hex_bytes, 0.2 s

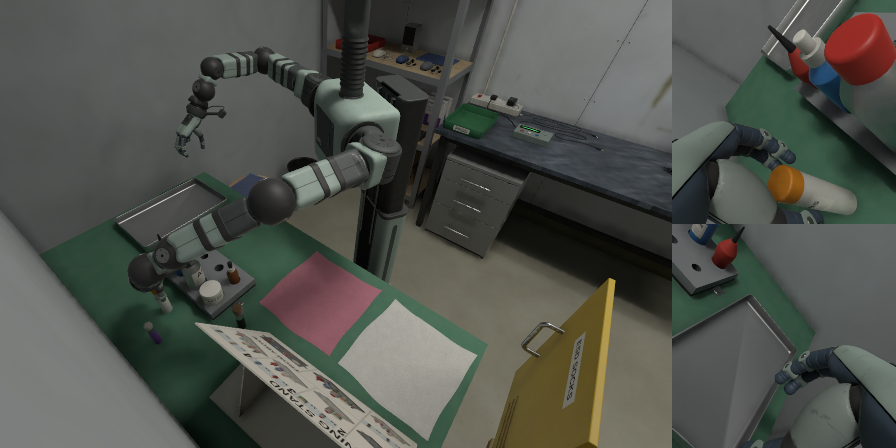R -468 613 1005, 0 100 0, -63 0 -78, 54, tips 13 6 104, 20 73 105, 6 73 105, -9 33 56. L -428 718 491, 1 100 0, 79 -1 -62, 43, tips 12 -12 104, 20 -68 105, 5 -67 105, -8 -34 55. Base. Camera 801, 3 68 73, 100 -4 0

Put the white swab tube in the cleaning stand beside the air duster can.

7FE8048028008008005248008008008008008008008008008008008008018028718008008008938017F08007F37E78008007E7801800800800800800800
